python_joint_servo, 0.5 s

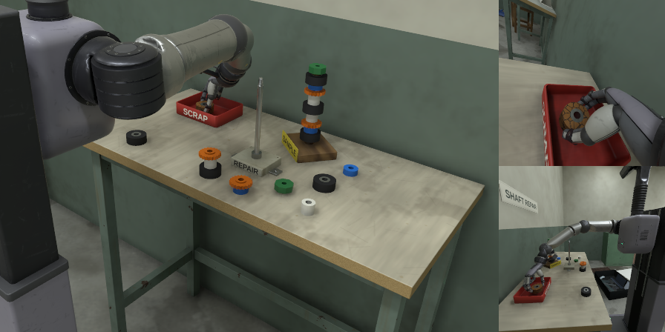R joints 95 -6 40 45 -3 -32 -34, 590 148 829, -24 24 -94, 70 71 0, 44, tips 13 11 105, 20 67 105, 5 66 105, -9 36 47. Torso joints 742. Base. Camera -429 -761 1396, 70 52 -48, 61 -79 4
arm.servo_j([1.657, -0.100, 0.693, 0.791, -0.054, -0.555, -0.585])
arm.gripper.move(0.044)
arm.move_thumb(0.013, 0.011, 0.105)
arm.move_index(0.020, 0.067, 0.105)
arm.move_middle(0.005, 0.066, 0.105)
arm.move_ring(-0.009, 0.036, 0.047)
torso.move(0.742)
base.move(0.000, 0.000, 0.000)

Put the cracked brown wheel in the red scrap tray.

arm.servo_j([1.626, -0.107, 0.694, 0.763, -0.056, -0.554, -0.600])
arm.gripper.move(0.029)
arm.move_thumb(0.013, 0.022, 0.103)
arm.move_index(0.020, 0.062, 0.105)
arm.move_middle(0.006, 0.060, 0.104)
